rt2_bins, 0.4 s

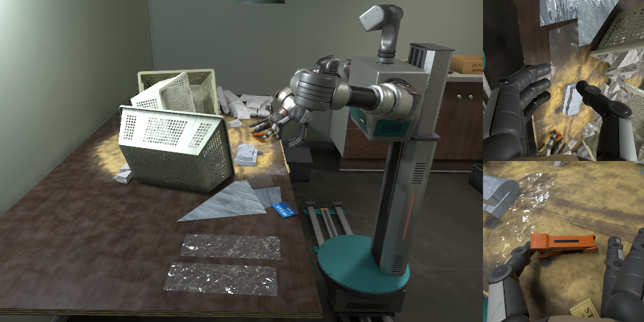R 506 -337 777, 71 41 -57, 44 -89 -9, 104, tips 0 -49 147, 23 101 131, 0 73 149, -23 107 125. L 427 114 922, 47 0 -88, 88 0 47, 36, tips 0 27 144, 23 -26 147, 0 -26 147, -23 -26 147. Base. Camera 586 1458 1429, 1 -91 -41, -100 -1 1

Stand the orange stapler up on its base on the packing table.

0 125 126 144 128 128 128 46 128 127 128 128 128 128 128 130 128 128 128 128 128 128 128 128 128 128 182 128 128 128 128 128 128 128 128 128 128 128 128 128 128 128
